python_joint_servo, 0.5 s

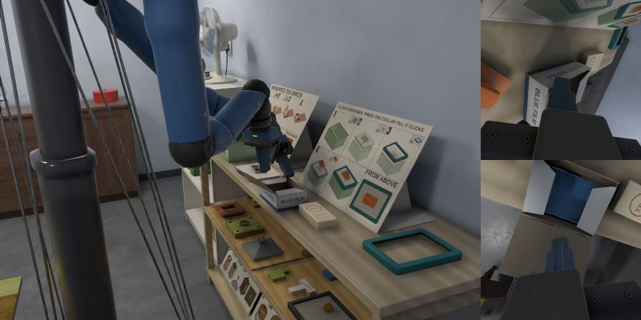R joints -27 -1 110 -3 -102 11, 413 -60 123, 13 1 -99, 25 -97 2, 0. L joints -7 33 34 53 -82 -22, 538 -21 65, -20 -77 -61, -15 -59 79, 0. Torso joints 798. Base. Camera -301 -987 520, 53 79 -30, 82 -57 -4
right.servo_j([-0.466, -0.024, 1.917, -0.047, -1.773, 0.198])
right.gripper.move(0.000)
left.servo_j([-0.129, 0.574, 0.602, 0.919, -1.424, -0.385])
left.gripper.move(0.000)
torso.move(0.798)
base.move(0.000, 0.000, 0.000)

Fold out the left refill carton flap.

right.servo_j([-0.499, 0.037, 1.818, -0.145, -1.805, -0.408])
right.gripper.move(0.001)
left.servo_j([-0.130, 0.580, 0.581, 0.913, -1.411, -0.394])
